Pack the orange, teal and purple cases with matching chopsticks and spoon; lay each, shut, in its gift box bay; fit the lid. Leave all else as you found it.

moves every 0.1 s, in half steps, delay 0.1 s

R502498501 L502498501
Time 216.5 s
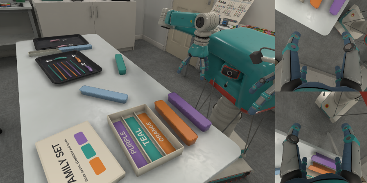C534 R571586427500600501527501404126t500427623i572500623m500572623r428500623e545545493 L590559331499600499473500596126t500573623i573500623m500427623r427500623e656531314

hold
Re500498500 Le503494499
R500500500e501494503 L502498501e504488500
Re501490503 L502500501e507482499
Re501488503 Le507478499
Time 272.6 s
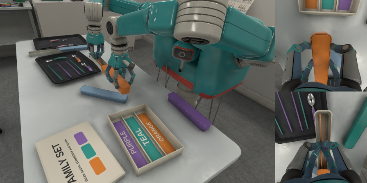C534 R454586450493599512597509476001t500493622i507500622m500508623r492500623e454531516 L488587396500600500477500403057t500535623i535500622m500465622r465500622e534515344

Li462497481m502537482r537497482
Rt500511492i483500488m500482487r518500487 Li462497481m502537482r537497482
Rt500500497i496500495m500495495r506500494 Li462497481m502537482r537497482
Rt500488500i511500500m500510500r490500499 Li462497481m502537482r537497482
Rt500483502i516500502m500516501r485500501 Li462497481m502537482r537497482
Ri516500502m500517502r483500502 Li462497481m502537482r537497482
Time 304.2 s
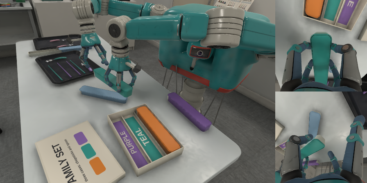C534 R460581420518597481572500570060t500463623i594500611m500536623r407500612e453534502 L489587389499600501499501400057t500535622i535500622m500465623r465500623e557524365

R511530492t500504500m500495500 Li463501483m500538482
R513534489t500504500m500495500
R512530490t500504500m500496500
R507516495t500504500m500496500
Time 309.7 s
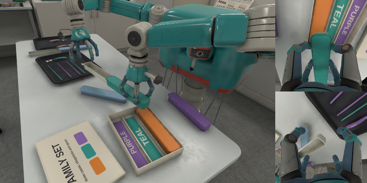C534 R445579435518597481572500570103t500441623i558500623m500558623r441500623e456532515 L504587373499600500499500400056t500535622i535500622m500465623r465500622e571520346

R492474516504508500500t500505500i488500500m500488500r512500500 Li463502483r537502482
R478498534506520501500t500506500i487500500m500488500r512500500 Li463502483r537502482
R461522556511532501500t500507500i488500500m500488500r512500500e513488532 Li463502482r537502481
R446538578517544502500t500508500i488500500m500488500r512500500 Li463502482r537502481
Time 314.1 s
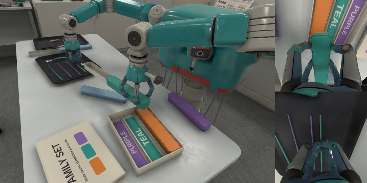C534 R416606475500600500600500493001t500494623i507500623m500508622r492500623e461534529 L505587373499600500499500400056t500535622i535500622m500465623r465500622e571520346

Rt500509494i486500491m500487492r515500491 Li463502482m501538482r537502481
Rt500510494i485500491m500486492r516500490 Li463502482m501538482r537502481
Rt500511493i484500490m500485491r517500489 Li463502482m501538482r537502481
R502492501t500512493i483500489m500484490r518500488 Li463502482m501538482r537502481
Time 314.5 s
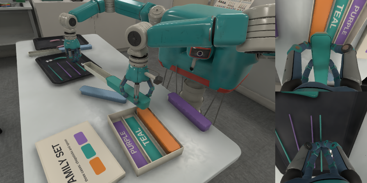C534 R416605475500600500600500493001t500494623i507500623m500508622r492500623e461533529 L504587373499600500499500400056t500535622i535500622m500465623r465500622e571520346

R502472501t500513492i481500488m500483489r519500487 Li463502482m501538482r537502481
R500448500t500514491i480500487m500482488r521500486e507474504 Li463502482m501538482r537502481
R499428502i479500486m500480487r522500485e507472504 Li463502482m501538482r537502481
R503418499t500515490i479500485m500480486r522500484 Li463502482m501538482r537502481
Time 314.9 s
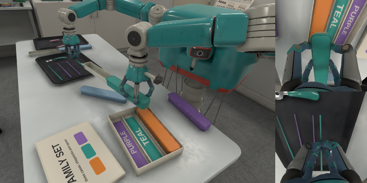C534 R416597475500600500600500493001t500494623i507500623m500508622r492500623e462531530 L504587373499600500499500400056t500535622i535500622m500465623r465500622e571519346

R514416487502500501500 Li463502482m501538482r537502481
R526418468 Li463502482m501538482r537502481
R545436440504498505500 Li463502482m501538482r537502481
R563458415508496506500 Li463502482m501538482r537502481
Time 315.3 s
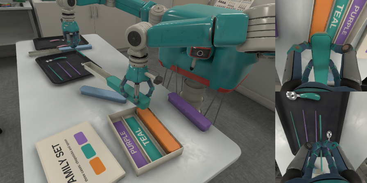C534 R420580470499600501600501493001t500494623i507500623m500508622r492500623e463526530 L505587373499600500499500400056t500535622i535500622m500465623r465500622e571519346

R573470405508496506500 Li463502482m501538482r537502481
R574474401508496506500e473500431 Li463502482m501538482r537502481
R574474401508496506500 Li463502482m501538482r537502481
R573476403508496506500 Li463502482m501538482r537502481
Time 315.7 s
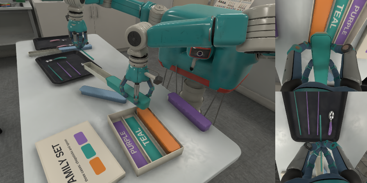C534 R436574449493599507600508497001t500494623i507500623m500508622r492500623e458526518 L504587373499600500499500400056t500535622i535500622m500465623r465500622e571520346

R569482412506496505500 Li463502482m501538482r537502481
R560492425504498505500 Li463502482m501538482r537502481
R536510453504498502500 Li463502482m501538482r537502481
R515526481 Li463503482m501538482r537502481
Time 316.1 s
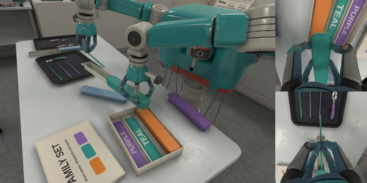C534 R449571431488599512599512500001t500494623i507500623m500508622r492500623e453527499 L505587373499600500499500400056t500535622i535500622m500465623r465500622e571520346

R504522497500500500500 Li463503482m501537482r537502481
R502508501 Li463503482m501537482r537502481
Li463503482m501538482r537503481
R502498501 Li463503482m501538482r537503481
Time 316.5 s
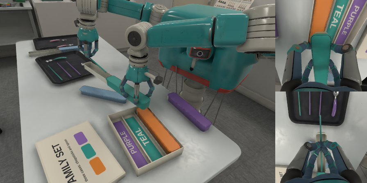C534 R450575430488599512599512500001t500494623i507500623m500508622r492500623e453529496 L504587373499600500499500400056t500535622i535500622m500465623r465500622e571520346

Li463503482m501538482r537503481
Li463503482m501537482r537503481
R504500502 Li463503482m501537482r537503481
R506514501498502499500 Li463503482m501538482r537503481
R511528501496502498500 Li463503482m501538482r537503481
R515532497496502498500 Li463503482m501537482r537503481
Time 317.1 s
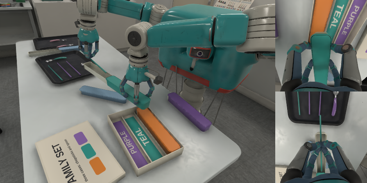C534 R451577430488599512599512499001t500494623i507500623m500508622r492500623e453530496 L504587373499600500499500400056t500535622i535500622m500465623r465500622e571520346

R520528492 Li463503482m501537482r537503481
R524518483498502499500e499504484 Li463503482m501537482r537503481
R526508477499502502500 Li463503482m501538482r537503481
R527500474 Li463503482m501538482r537503481
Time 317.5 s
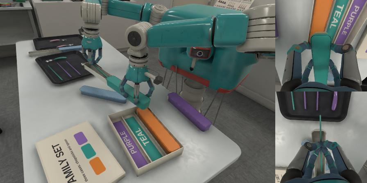C534 R455584428490599510599511497001t500494623i507500623m500508622r492500623e452532494 L504587373499600500499500400056t500535622i535500622m500465623r465500622e571519346

R527500474502500501500 Li463503482m501537482r537503481
R524498476 Li463503482m501537482r537503481
R521498482 Li463503482m501537482r537503481
R515498490 Li463503482m501537482r537503481
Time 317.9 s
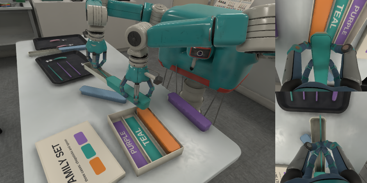C534 R460584422489599511599512497001t500494623i507500623m500508622r492500623e453533487 L504587373499600500499500400056t500535622i535500622m500465623r465500622e571519346

R506498497 Li463503482m501538482r537503481
R503498499 Li463503482m501538482r537503481
Li463503482m501537482r537503481
Li463503482m501537482r537503481
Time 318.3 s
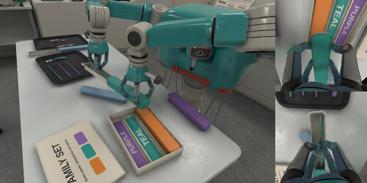C534 R462584420489599511599512497001t500494623i507500623m500508622r492500623e453533485 L505587373499600500499500400056t500535622i535500622m500465623r465500622e571519346

Li463503482m501537482r537503481
Li463503482m501537482r537503481
Rt500509493i486500490m500486491r515500489 Li463503482m501537482r537503481
Rt500498498i499500497m500499497r502500496 Li463503482m501537482r537503481
Rt500490501i509500501m500508501r492500500 Li463503482m501537482r537503481
Rt500489501i510500501m500510501r491500500 Li463503482m501537482r537503481
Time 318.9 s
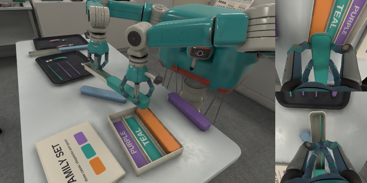C534 R462584420489599511599512497003t500492622i508500622m500508621r491500622e453533485 L504587373499600500499500400056t500535622i535500622m500465623r465500622e571519346

Rm500509502r491500501 Li463503482m501537482r537503481
Rt500497500m500505501r495500501 Li463503482m501537482r537503481
Rr498500501 Li463503482m501537482r537503481
R502492501 Li463503482m502537482r537503481
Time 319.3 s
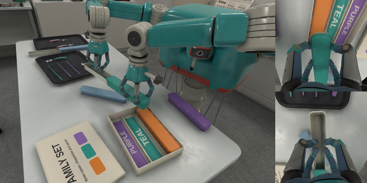C534 R462584420489599511599512497021t500483623i517500623m500517623r483500623e453533485 L504587373499600500499500400056t500535622i535500622m500465623r465500622e571519346

R502474501 Li463503482m502537482r537503481
R502456501 Li463503482m502537482r537503481
R502456501 Li463503482m502537482r537503481
R498464504 Li463503482m502537482r537503481
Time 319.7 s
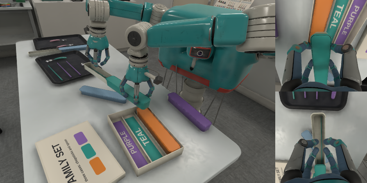C534 R462578420489599511599512497022t500483623i517500623m500518623r482500623e453531485 L504587373499600500499500400056t500535622i535500622m500465623r465500622e571519346

R485474510 Li463503482m502537482r537503481
R470480518 Li463503482m502537482r537503481
R444496529496500498500 Li463503482m502537482r537503481
R422512540496500495500 Li463503482m502537482r537503481
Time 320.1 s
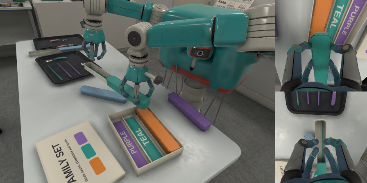C534 R457574423489599511599512497022t500483623i517500623m500518623r482500623e453529488 L505587373499600500499500400056t500535622i535500622m500465623r465500622e571519346

R405522552496500495500 Li463503482m502537482r537503481
R396524556495500497500e502508556 Li463503482m502537482r537503481
R393524557495500497500e504504545 Li463503482m502537482r537503481
R393522557496502495500 Li463503482m502537482r537503481
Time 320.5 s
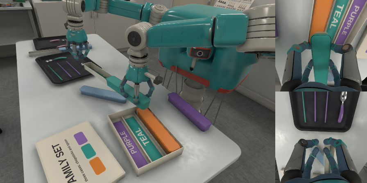C534 R435579433493599507600508497022t500483623i517500623m500518623r482500623e453531500 L504587373499600500499500400056t500535622i535500622m500465623r465500622e571520346

R393522557496502495500 Li463503482m502537482r537503481
R394524555495500497500 Li463503482m502537482r537503481
R394524555495500497500 Lt500473488i463503482m502537482r537503481
R396524556495500497500 Li463503482m502537482r537503481
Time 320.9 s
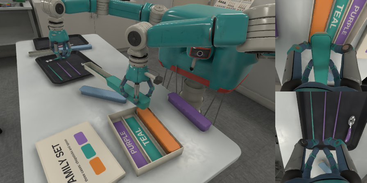C534 R411585445497600503600503495022t500483623i517500623m500518623r482500623e453534504 L504587373499600500499500400056t500535622i535500622m500465623r465500622e571520346

R406526550495500497500 Li463503482m502537482r537503481
R422530540496500498500 Lt500473489i463503482m502537482r537503481
R456534524 Li463503482m502537482r537503481
R484532510 Li463503482m502537482r537503481
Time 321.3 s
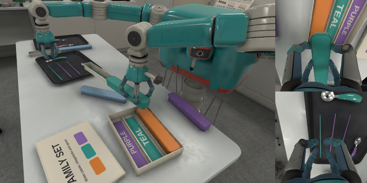C534 R392592455500600500600500495022t500483623i517500623m500518623r482500623e452539497 L504587373499600500499500400056t500534622i535500622m500465623r465500622e571520346

R496520503 Li463503482m502537482r537503481
R500506500500500500500 Li463503482m502537482r537503481
Li463503482m502537482r537503481
Li463503482m502537482r537503481
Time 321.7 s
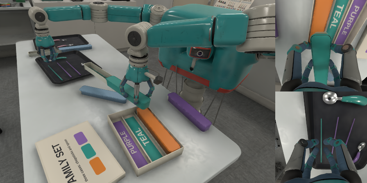C534 R391597455500600500600500495022t500483623i517500623m500518623r482500623e452542495 L504587373499600500499500400056t500534622i535500622m500465623r465500622e571520346

R502498501 Li463503482m502537482r537503481
Li463503482m502537482r537503481
R503500499 Li463503482m502537482r537503481
R506518497 Li463503482m502537482r537503481
R511538492 Li463503482m502537482r537503481
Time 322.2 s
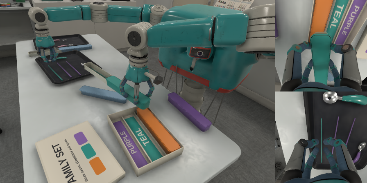C534 R391597455500600500600500495022t500483623i517500623m500518623r482500623e452542495 L504587373499600500499500400056t500534622i535500622m500465623r465500622e571520346

R509544491e500516500 Li463503482m502537482r537503481
R508542493e501514498 Li463503482m502537482r537503481
R505532496 Li463503482m502537482r537503481
R503524499 Li463503482m502537482r537503481
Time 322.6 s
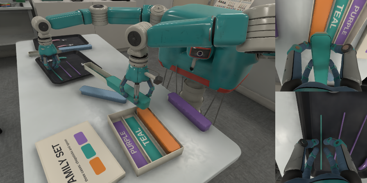C534 R393607453500600500600500495022t500483623i517500623m500518623r482500623e452546495 L504587373499600500499500400056t500534622i535500622m500465623r465500622e571519346

R501512503 Li463503482m502537482r537503481
R501502503 Li463503482m502537482r537503481
Rm500500501 Li463503482m502537482r537503481
Li463503482m502537482r537503481
Rt500504500i497500500m500497500r504500500 Li463503482m502537482r537503481
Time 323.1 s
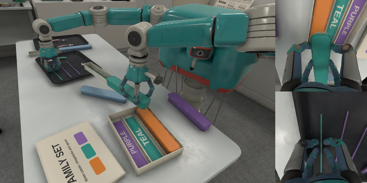C534 R393609453500600500600500495021t500483623i517500623m500517623r483500623e452547494 L505587373499600500499500400056t500534622i535500622m500465623r465500622e571519346

Ri496500500m500495500r505500500 Li463503482m502537482r537503481
Rt500504500i496500500r505500500 Li463503482m502537482r537503481
Rt500504500i496500500m500496500r505500500 Li463503482m502537482r537503481
Rt500504500i496500500m500496500r505500500 Li463503482m502537482r537503481
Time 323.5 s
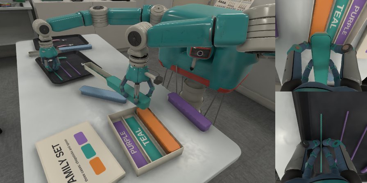C534 R393609453500600500600500495013t500487623i514500623m500513623r487500623e452547494 L505587373499600500499500400056t500534622i535500622m500465623r465500622e571520346

Rt500504500i496500500m500496500r505500500 Li463503482m502537482r537503481
Rt500504500i496500500m500496500r505500500 Li463503482m502537482r537503481
Rt500504500i496500500m500501500r499500500 Li463503482m502537482r537503481
Rt500502500i499500500m500499500r501500500 Li463503482m502537482r537503481
Rt500505497i492500495m500491495r510500495 Li463503482m502537483r537503481
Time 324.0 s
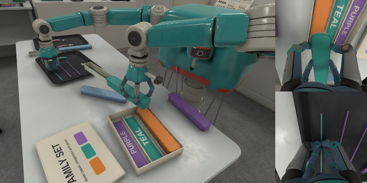C534 R393609453500600500600500495005t500492623i509500623m500511623r491500623e452547494 L505587373499600500499500400056t500534622i535500622m500465623r465500622e571519346

R501502503m500490495 Li463503482m502537483r537503481
R501492503t500505497i492500496m500491496r510500495 Li463503482m502537482r537503481
R501480503t500505497i491500496m500491496 Li463503482m502537482r537503481
R502474501t500506497i491500496m500490495r511500494 Li463503482m502537482r537503481
R502476501t500507496i490500494m500489494r513500493 Li463503482m502537483r537503481
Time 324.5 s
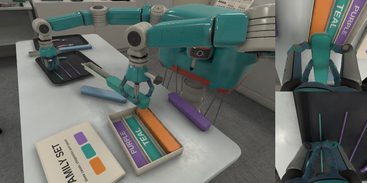C534 R393608453500600500600500495002t500493622i508500622m500508623r492500623e452547495 L504587373499600500499500400056t500534622i535500622m500465623r465500622e571520346

R502484501t500508496i489500494m500488493r514500492 Li463503482m502537483r537503481
Rt500509495i488500493m500486492r515500491 Li463503482m502537483r537503481
Ri486500492m500485491r516500490 Li463503482m502537482r537503481
Rt500510494i485500491m500484490r518500489 Li463503482m502537482r537503481
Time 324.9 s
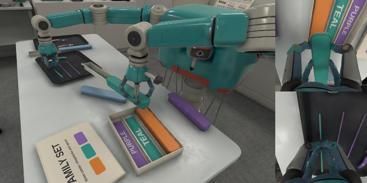C534 R393605453500600500600500495002t500493623i507500622m500508623r492500623e452545495 L504587373499600500499500400056t500534622i535500622m500465623r465500622e571519346

R502494501t500511493i484500490m500483489r519500488 Lt500474489i463503482m502537483r537503481
R502474501t500512493i483500489m500481488r520500487 Li463503482m502537483r537503481
R502450501t500513492i482500488m500480487r521500486 Li463503482m502537483r537503481
R508430497t500514491i481500487m500479486r522500485 Li463503482m502537483r537503481
R522420493502500501500i480500486m500478485r523500484 Li463503482m502537483r537503481
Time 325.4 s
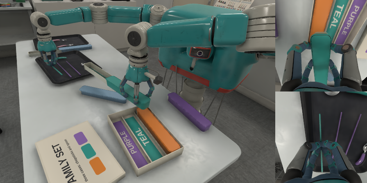C534 R393600453500600500600500495002t500493623i507500622m500508623r492500623e452543496 L504587373499600500499500400056t500534622i535500622m500465623r465500622e571519346

R551428480503498504500 Li463503482m502537483r537503481
R578440468504498505500e505464541 Li463503482m502537483r537503481
R597454461506498505500e507468533 Li463503482m502537483r537503481
R606462456506498505500e507472522 Li463503482m502537483r537503481
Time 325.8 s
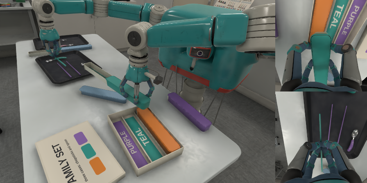C534 R403585449497600502600503496001t500493623i507500622m500508623r492500623e453535502 L504587373499600500499500400056t500534622i535500622m500465623r465500622e571519346

R609466456507500504500 Li463503482m502537483r537503481
R609466456507500504500 Li463503482m502537483r537503481
R608464453506498505500 Li463503482m502537483r537503481
R607466455507498504500 Li463503482m502537483r537503481
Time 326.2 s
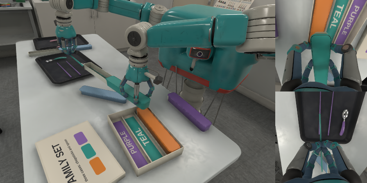C534 R427577440492599508600508497001t500493623i507500622m500508623r492500623e454530504 L504587373499600500499500400056t500534622i535500622m500465623r465500622e571520346

R597476461505498503500 Li463503482m502537483r537503481
R581486466505498503500 Li463503482m502537483r537503481
R551506480 Li463503482m502537483r537503481
R523524492 Li463503482m502537483r537503481
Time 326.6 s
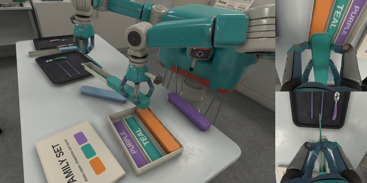C534 R448572431488599512599512499001t500493623i507500622m500508623r492500623e453528497 L504587373499600500499500400056t500534622i535500622m500465623r465500622e571520346

R504520500500500500500 Li463503482m502537483r537503481
R502508501 Li463503482m502537483r537503481
Li463503482m502537483r537503481
Li463503482m502537483r537503481
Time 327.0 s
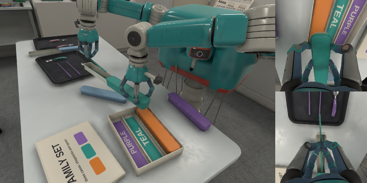C534 R450576430488598513599512499001t500493623i507500622m500508623r492500623e453530496 L504587373499600500499500400056t500534622i535500622m500465623r465500622e571520346

Li463503482m502537483r537503481
Li463503482m502537483r537503481
R500498500 Li463503482m502537483r537503481
R500512496496502498500 Li463503482m502537483r537503481
R503528490495504497500 Li463503482m502537483r537503481
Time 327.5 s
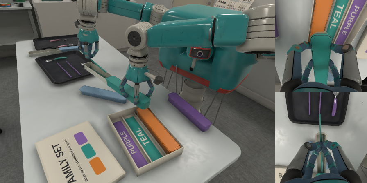C534 R450577430488599512599512499001t500493623i507500622m500508623r492500623e453530495 L504587373499600500499500400056t500534622i535500622m500465623r465500622e571520346

R508532484495504497500 Li463503482m503537483r537503481
R513526480495502497500 Li463503482m503537483r537503481
R519514476 Li463503482m503537483r537503481
R525504475500502500500e500496470 Li463503482m503537483r537503481
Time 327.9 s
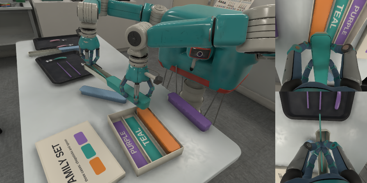C534 R452584426491599509599510497001t500493623i507500622m500508623r492500623e452533494 L504587373499600500499500400056t500534622i535500622m500465623r465500622e571520346

R527500474501502503500e502496467 Li463503482m503537483r537503481
R526498475501500503500 Li463503482m503537483r537503481
R526498477 Li463503482m503537483r537503481
R522498480 Li463503482m503537483r537503481
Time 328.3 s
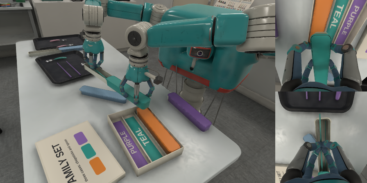C534 R458584420490599509599511496001t500493623i507500622m500508623r492500623e453533487 L504587373499600500499500400056t500534622i535500622m500465623r465500622e571519346

R513498489502500501500 Li463503482m503537483r537503481
R506498497 Li463503482m503537483r537503481
Li463503482m503537483r537503481
Li463503482m503537483r537503481
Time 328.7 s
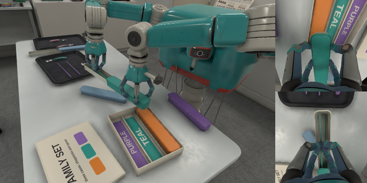C534 R460585417489599510599511496001t500493623i507500622m500508623r492500623e453534483 L504587373499600500499500400056t500534622i535500622m500465623r465500622e571520346

Li463503482m503537483r537503481
Li463503482m503537483r537503481
Rm500479485 Li463503482m503537483r537503481
Rt500507494i488500491m500487490r514500489 Li463503482m503537483r537503481
Rt500494499i504500498m500503498r498500497 Li463503482m503537483r537503481
Rt500484501i515500501m500514501r486500500 Li463503482m503537483r537503481
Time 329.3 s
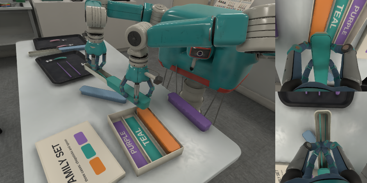C534 R460585417489599510599511496002t500493622i508500622m500508622r492500623e453534483 L504587373499600500499500400056t500534622i535500622m500465623r465500622e571519346

Rt500483502i517500502m500516502r483500501 Li463503482m503537483r537503481
Rt500488501i513500502m500514502 Li463503482m503537483r537503481
Rt500496500m500507501r493500501 Li463503482m503537483r537503481
Rm500502500 Li463503482m503537483r537503481
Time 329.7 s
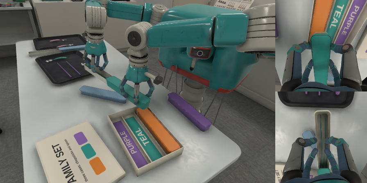C534 R460585417489599510599511496033t500476623i522500623m500523623r477500623e453534483 L504587373499600500499500400056t500534622i535500622m500465623r465500622e571519346

R502492501 Li463503482m503537483r537503481
R502472501 Li463503482m503537483r537503481
R502452501 Li463503482m503537483r537503481
R500452500 Li463503482m503537483r537503481
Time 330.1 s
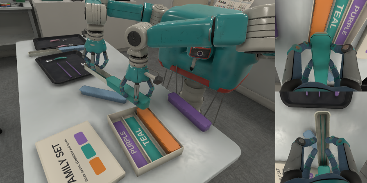C534 R460581417489599510599511496034t500476623i524500623m500524623r476500623e453533483 L504587373499600500499500400056t500534622i535500622m500465623r465500622e571520346

R497464505500502500500 Li463503482m503537483r537503481
R486476518497510501500 Li463503482m503537483r537503481
R469484533496522500500 Li463503482m503537483r537503481
R449498554495536502500 Li463503482m503537483r537503481
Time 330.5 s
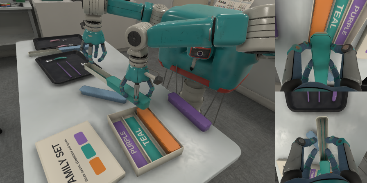C534 R458574420490599510599511491034t500476623i524500623m500524623r476500623e453529485 L504587373499600500499500400056t500534622i535500622m500465623r465500622e571519346

R430512574493548501500 Li463503482m503537483r537503481
R418518588493556501500e506500591 Li463503482m503537483r537503481
R410518593492560503500e513494588 Li463503482m503537483r537503481
R408518594490562502500 Li463503482m503537483r537503481
